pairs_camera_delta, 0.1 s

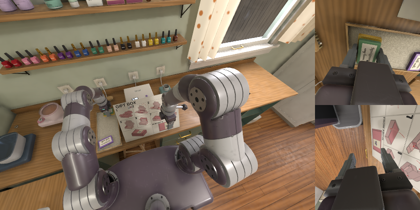R 57 102 679, 0 59 81, -38 -75 54, 70. L -386 54 880, 0 58 82, 28 79 -55, 53. Base. Camera 814, 0 -58 -81

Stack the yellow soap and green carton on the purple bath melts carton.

R: position x=+0 y=+0 z=+0 | L: position x=+1 y=+4 z=-3 rotation rx=+0.0 ry=-0.1 rz=-0.2 grip=-8 | base forward=+0 left=+0 turn_left=+0.0
